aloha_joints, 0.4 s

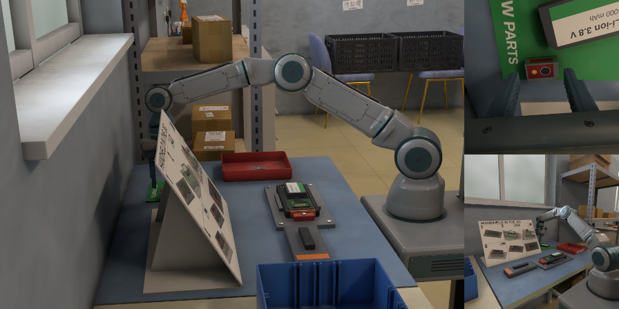R joints 21 53 20 55 -6 76 -101, 712 -96 864, -1 18 -98, -100 -8 0, 50. Torso joints 392. Base. Camera 646 1450 1432, -7 -95 -31, -100 8 -3
[0.362, 0.927, 0.356, 0.957, -0.113, 1.329, -1.756, 0.45, 0.392, 0.000, 0.000, 0.000]

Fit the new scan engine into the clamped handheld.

[0.361, 0.938, 0.352, 0.989, -0.117, 1.287, -1.749, 0.45, 0.393, 0.000, 0.000, 0.000]
